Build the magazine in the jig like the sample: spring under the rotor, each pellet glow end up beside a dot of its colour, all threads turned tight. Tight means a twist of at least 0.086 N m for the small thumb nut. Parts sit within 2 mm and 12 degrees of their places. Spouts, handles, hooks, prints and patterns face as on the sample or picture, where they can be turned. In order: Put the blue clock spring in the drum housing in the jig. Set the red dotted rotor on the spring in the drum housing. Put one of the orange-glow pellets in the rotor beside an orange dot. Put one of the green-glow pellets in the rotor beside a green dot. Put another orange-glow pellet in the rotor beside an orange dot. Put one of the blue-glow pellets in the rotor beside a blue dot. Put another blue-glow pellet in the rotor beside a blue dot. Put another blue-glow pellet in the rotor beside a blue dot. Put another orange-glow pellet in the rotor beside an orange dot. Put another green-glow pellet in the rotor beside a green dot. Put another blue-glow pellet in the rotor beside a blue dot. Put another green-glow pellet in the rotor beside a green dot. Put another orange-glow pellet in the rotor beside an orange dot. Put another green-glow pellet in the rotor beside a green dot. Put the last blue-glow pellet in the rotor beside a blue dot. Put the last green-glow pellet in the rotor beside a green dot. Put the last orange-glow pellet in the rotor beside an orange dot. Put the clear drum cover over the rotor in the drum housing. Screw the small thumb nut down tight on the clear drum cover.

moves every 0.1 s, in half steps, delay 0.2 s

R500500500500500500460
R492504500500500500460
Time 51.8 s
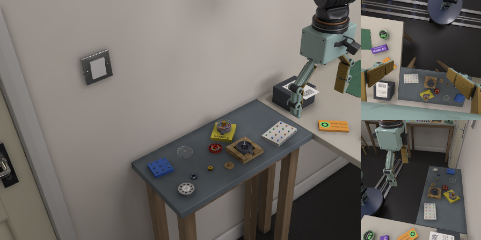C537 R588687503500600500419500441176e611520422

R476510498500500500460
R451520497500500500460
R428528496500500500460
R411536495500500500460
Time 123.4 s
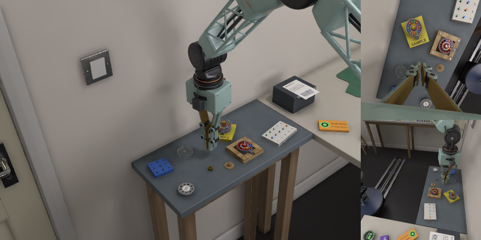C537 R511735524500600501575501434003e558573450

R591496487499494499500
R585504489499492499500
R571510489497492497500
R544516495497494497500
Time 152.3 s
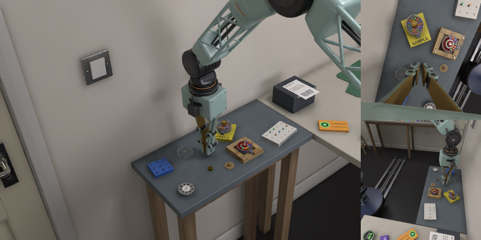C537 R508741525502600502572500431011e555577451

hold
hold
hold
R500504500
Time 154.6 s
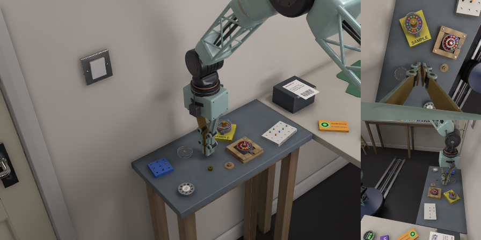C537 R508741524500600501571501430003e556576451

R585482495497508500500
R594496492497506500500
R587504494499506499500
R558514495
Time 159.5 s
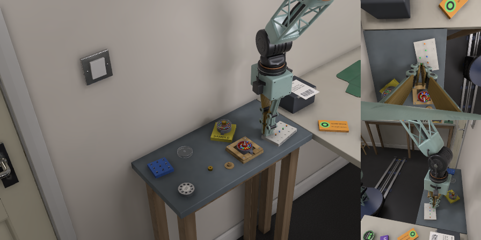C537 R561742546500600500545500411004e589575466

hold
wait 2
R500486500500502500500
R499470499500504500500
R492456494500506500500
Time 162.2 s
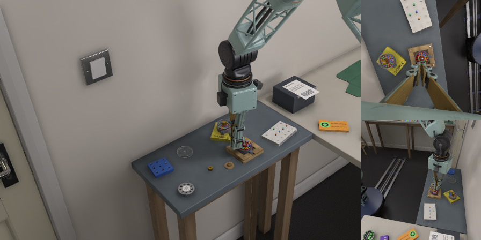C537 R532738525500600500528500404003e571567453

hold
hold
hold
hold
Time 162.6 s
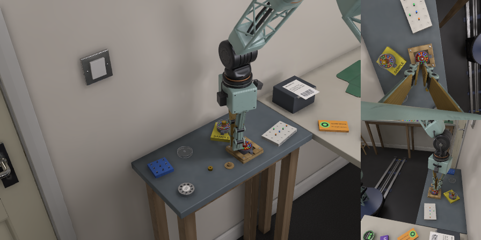C537 R532738525500600500528500404012e571567453

R500488500500502500500
R504474502500506500500
R515464508500508500500
R530466518500510500500
R555476531499512499500
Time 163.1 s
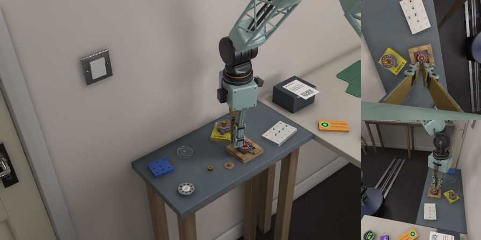C537 R532734525500600500526500403012e571566452

R575486543499512499500
R583494549500512500500
R586500549500512500500
R582506544500510500500
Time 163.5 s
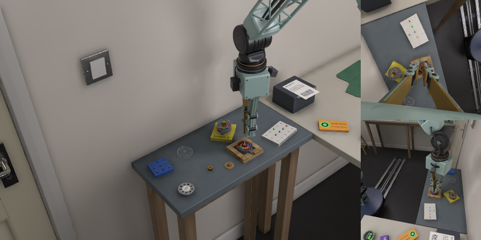C537 R545729532500600500517500402012e579563454

R573516541501510499500
R555528531501512499500
R535538520501512499500
R515542511500508497500
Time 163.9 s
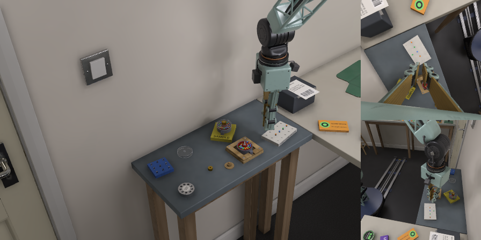C537 R562731541499600500509500400012e590565460

R504534502503506497500
R500520500
R499506499501502499500
hold
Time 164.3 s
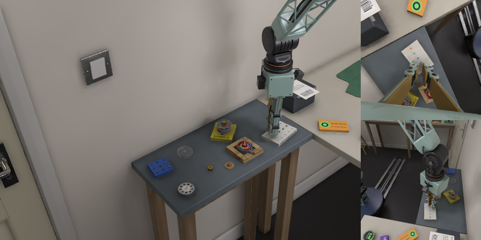C537 R565740543500600500503500400012e592570465

hold
R500506500
R500512500
R500514500
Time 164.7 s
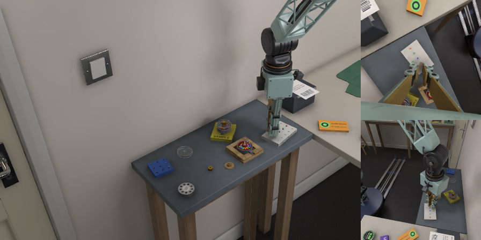C537 R565740543500600500502500400012e591571465

R500508500
hold
hold
R500500500500500500488
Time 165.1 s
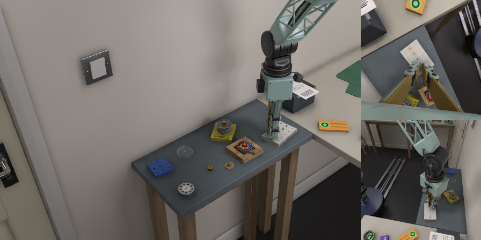C537 R565742543500600500502500400012e591572465

hold
hold
hold
hold
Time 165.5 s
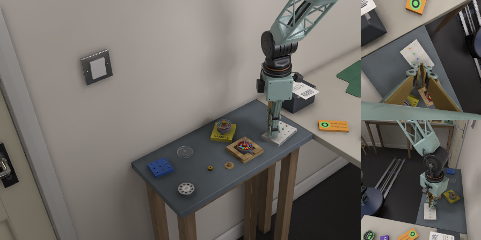C537 R565742543500600500502500400004e591572465

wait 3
R500482500500502500500
R499464499500506500500
R486448494500510500500
R469452487500512500500
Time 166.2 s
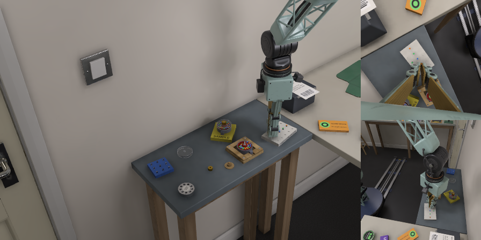C537 R565742543500600500502500400003e591571465

R443464476499514499500
R418478467499514499500
R402494462499512499500
R400502459500512500500
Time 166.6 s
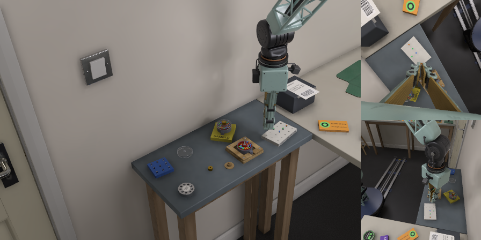C537 R559731540500600500493500400003e588565460

R409512464500514503500
R426522470500514503500
R457530483498510504500
R483530494498508504500
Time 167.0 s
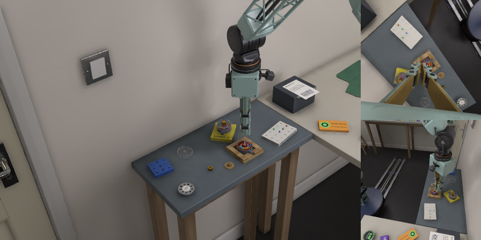C537 R538731532502600501483501402003e575566455

R500522500
R503514500
R501508499
R500506500
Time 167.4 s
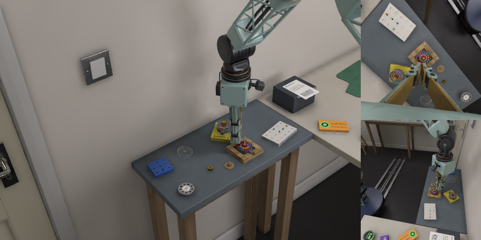C537 R532737530500600500476500403003e571570455

hold
hold
hold
R500500500500500500510
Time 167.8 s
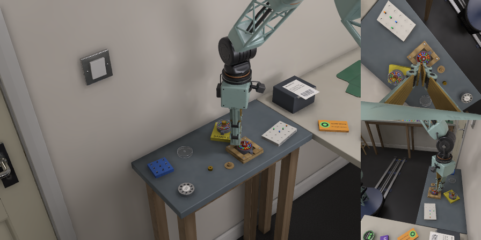C537 R532738530500600500477500403003e571570456

R500500500500500500506
hold
hold
hold
hold
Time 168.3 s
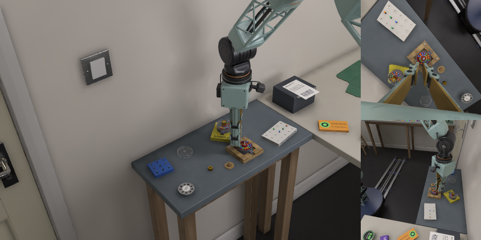C537 R532738530500600500477500403012e571570456

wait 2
R501486501
R504472502500502500500
R515462511
R532466522500504500500
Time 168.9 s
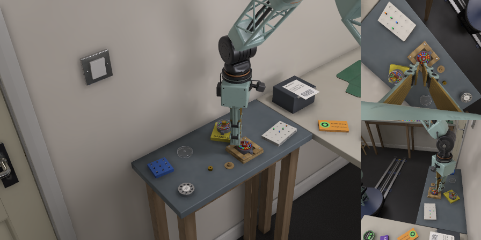C537 R532736530500600500476500403012e571570455

R554476538499504499500
R572486548499504499500
R580498557500504500500
R583500557500504500500
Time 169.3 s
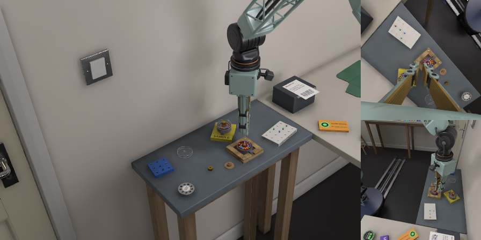C537 R541729536500600500474500403012e577566456

R580506554
R573514550501504499500
R555528536501504499500
R534538525501504499500
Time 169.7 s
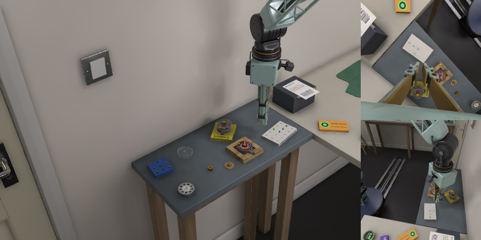C537 R558730548499600499471499404012e588569462

R517542512503504497500
R504536502
R499518499
hold
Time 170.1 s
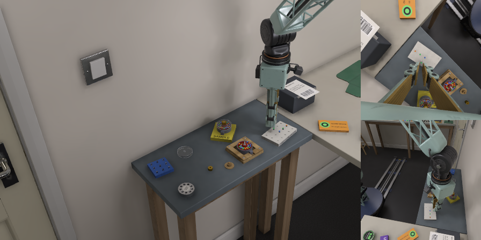C537 R565738552500600499468499405012e593575468

hold
hold
R500508500
R500514500
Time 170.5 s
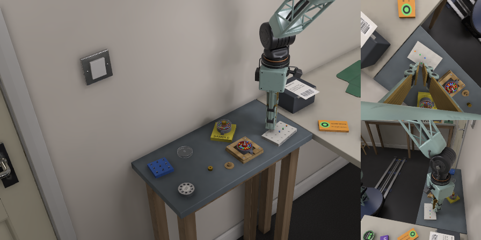C537 R565739552500600500468500405012e592576468

R500514500
R499508499
hold
R500502500500500500488
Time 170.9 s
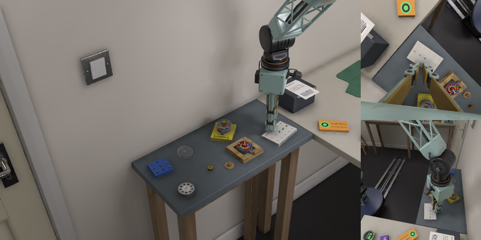C537 R565742552500600500468500405012e592578469

hold
hold
hold
hold
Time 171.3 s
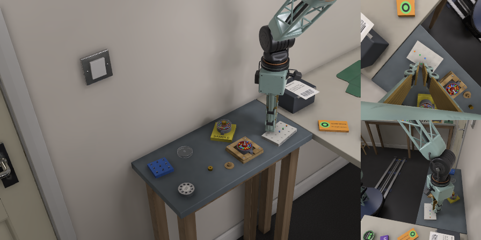C537 R565742552500600500468500405011e592578469

hold
hold
hold
R500486500
R496470498500502500500
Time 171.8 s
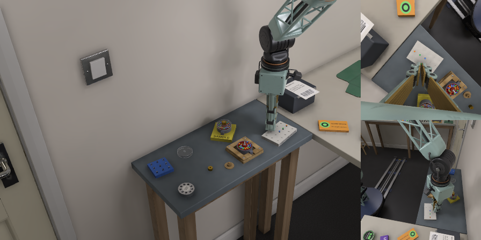C537 R565742552500600500468500405003e592578469

R483460488500504500500
R466462477500504500500
R443474462499504499500
R425486452499506499500
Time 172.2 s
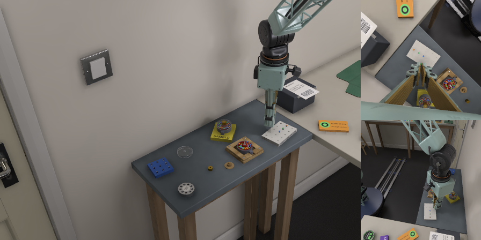C537 R563736550500600501467500406003e591574467

R413496444
R413498444499504501500
R423504449499504501500
R434512455497504503500
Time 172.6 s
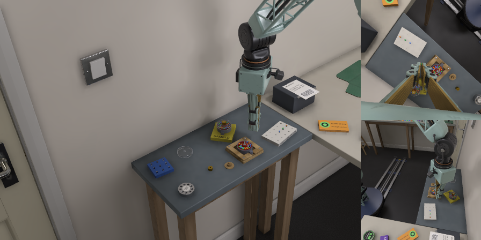C537 R546733540501600501463501407003e582569460

R457516471497504503500
R481518488
R494516497
R500512500
